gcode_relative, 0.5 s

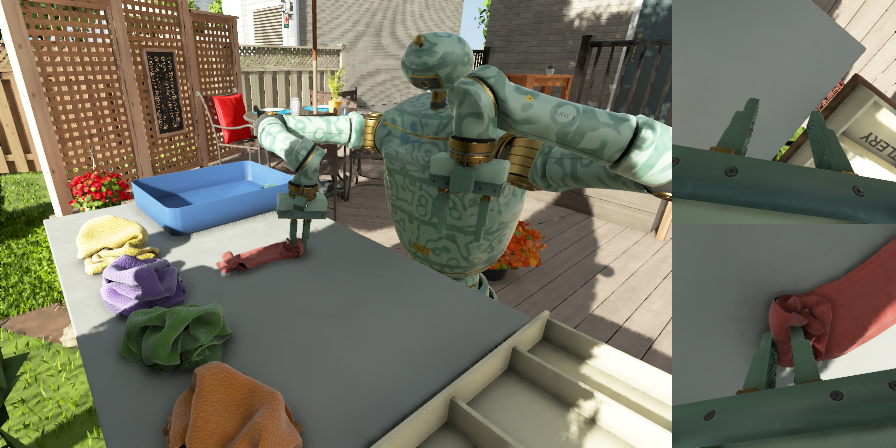R 518 -91 822, 8 -6 -99, 90 -42 10, 16. L 444 288 972, 0 -1 -100, -35 94 0, 50. Base. Camera 975 620 1232, -58 -72 -39, -78 62 1

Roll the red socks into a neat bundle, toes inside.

T1 G91 G1 X5.0 Y-2.0 Z1.7 A2.0 B3.1 C0.0 S4.7
